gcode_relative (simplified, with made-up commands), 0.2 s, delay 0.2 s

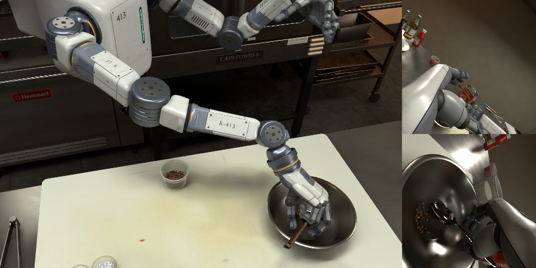R 689 -195 71, 13 -43 -89, 99 15 7, 23, tips 15 27 124, 24 66 125, 6 66 125, -10 40 62, -22 40 57. L 530 82 392, -10 -99 -13, -99 12 -11, 96, tips 15 12 123, 21 -106 124, 4 -106 125, -13 -107 122, -28 -104 102. Camera 718 -714 785, -35 64 -69, 87 50 1

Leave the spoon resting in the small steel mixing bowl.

T1 G91 G1 X-1.9 Y4.5 Z9.5 A0.0 B0.0 C0.0 S37.4
T1 M100 (thumb) 0.0 -2.5 0.0
T1 M100 (index) 0.1 2.5 0.0
T1 M100 (middle) 0.0 2.6 0.0
T1 M100 (ring) 0.1 0.0 1.3
T1 M100 (little) 0.4 0.2 0.9
